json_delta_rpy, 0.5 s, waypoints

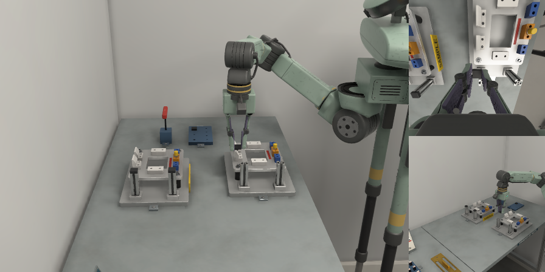R 577 183 136, 0 -1 -100, -99 -14 0, 19. Base. Camera 527 1350 669, 11 -91 -40, -99 -12 -1

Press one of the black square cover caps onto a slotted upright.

{"arm": {"position": {"x": -21.0, "y": 40.8, "z": -12.5}, "rotation": {"roll": 0.4, "pitch": 0.1, "yaw": 0.1}, "grip": 0.00}, "base": {"forward": -0.1, "left": 0.2, "turn_left": 0.0}}
